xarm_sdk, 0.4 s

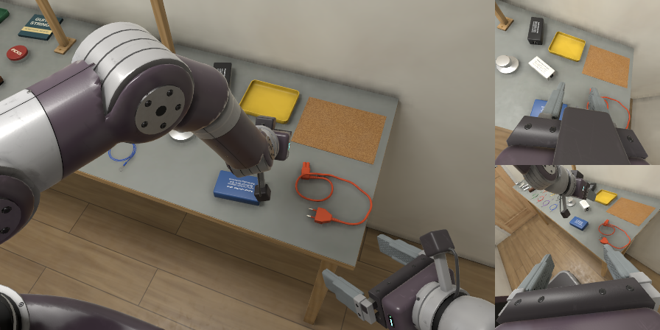R 345 -203 267, 43 68 -60, 80 -59 -9, 94. L 585 19 174, 70 9 -71, 15 -99 2, 48. Camera 103 -152 845, 50 24 -84, 37 -93 -4
right.set_servo_cartesian([345.4, -203.1, 266.7, -171.6, -52.8, 47.1])
right.set_gripper_position(850)
left.set_servo_cartesian([584.9, 18.5, 174.4, 178.5, -45.0, 9.5])
left.set_gripper_position(430)

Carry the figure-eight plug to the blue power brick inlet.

right.set_servo_cartesian([345.5, -203.0, 266.6, -171.6, -52.9, 47.1])
left.set_servo_cartesian([629.4, -38.0, 104.3, 180.8, -44.8, 12.6])
